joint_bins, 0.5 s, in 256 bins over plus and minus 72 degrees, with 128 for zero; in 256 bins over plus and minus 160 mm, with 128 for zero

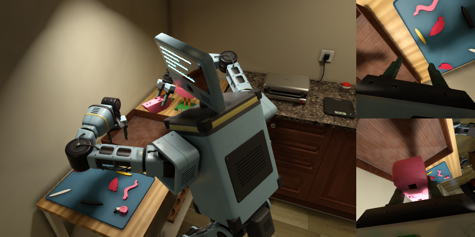R joints 141 32 -109 93 -50 61 142, 522 -60 287, 1 49 -87, -100 1 0, 50. L joints 121 50 -88 107 95 -95 38, 487 248 210, 1 0 -100, 32 95 0, 68. Torso joints 425. Base. Camera -483 659 1010, 63 -53 -56, -66 -75 -3

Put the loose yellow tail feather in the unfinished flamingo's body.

128 128 128 128 128 128 128 93 111 141 122 140 112 143 188 157 128 128 128 128
